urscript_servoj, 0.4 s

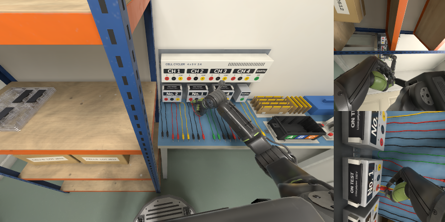R joints 31 34 -28 93 34 -74 154, 599 -247 74, 73 52 -44, -9 -57 -82, 0, tips 15 36 124, 16 57 125, 7 45 63, -10 43 56, -22 42 51. L joints -45 13 12 76 145 -104 -17, 69 212 47, -6 -75 66, -96 22 15, 10, tips 15 -34 125, 21 -59 126, 4 -59 126, -13 -60 122, -28 -62 109. Torso joints 442. Base. Head -9 49. Camera 97 -12 609, 65 -10 -75, -15 -99 0
servoj([0.5374, 0.6010, -0.4971, 1.6195, 0.5922, -1.2881, 2.6899]) # right
rq_move(255) # right
set_thumb([0.015, 0.036, 0.124]) # right
set_index([0.016, 0.057, 0.125]) # right
set_middle([0.007, 0.045, 0.063]) # right
set_ring([-0.010, 0.043, 0.056]) # right
set_little([-0.022, 0.042, 0.051]) # right
servoj([-0.7866, 0.2191, 0.2168, 1.3350, 2.5257, -1.8218, -0.3002]) # left
rq_move(228) # left
set_thumb([0.015, -0.034, 0.125]) # left
set_index([0.021, -0.059, 0.126]) # left
set_middle([0.004, -0.059, 0.126]) # left
set_ring([-0.013, -0.060, 0.122]) # left
set_little([-0.028, -0.062, 0.109]) # left
set_torso([0.442])
set_base([0.000, 0.000, 0.0000])
set_head([-0.1492, 0.8485])

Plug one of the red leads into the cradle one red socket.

servoj([0.6274, 0.5399, -0.5062, 1.5357, 0.5997, -1.4247, 2.7471]) # right
set_thumb([0.019, 0.061, 0.112]) # right
set_index([0.021, 0.031, 0.112]) # right
set_middle([0.006, 0.045, 0.063]) # right
set_little([-0.021, 0.041, 0.051]) # right
rq_move(229) # left
set_little([-0.028, -0.061, 0.109]) # left
set_base([0.000, 0.000, 0.0001])
